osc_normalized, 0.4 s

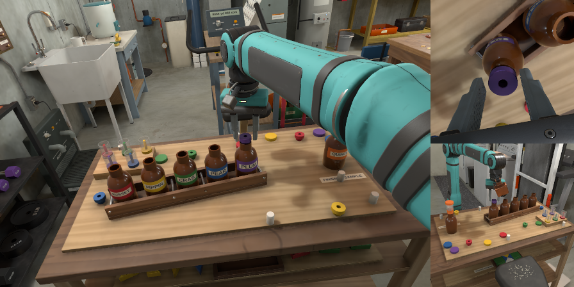R 568 248 170, 0 -1 -100, 9 100 -1, 40. Camera -32 202 553, 81 18 -56, 15 -98 -8

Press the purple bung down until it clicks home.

[0.001, 0.003, 0.046, 0.000, 0.000, 0.000, 0.27]
